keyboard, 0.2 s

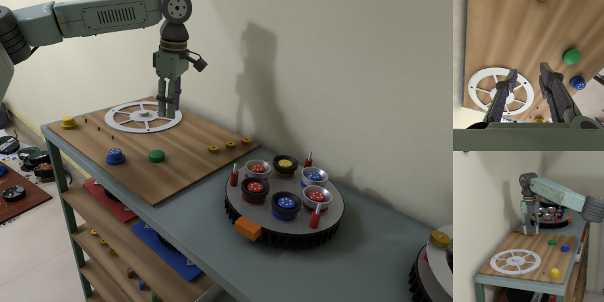R -124 331 780, -6 100 1, -29 -1 -96, 42. Base. Camera 433, 3 50 86, 100 -7 0

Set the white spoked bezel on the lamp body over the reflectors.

> a28 f6 w35 q2 l1
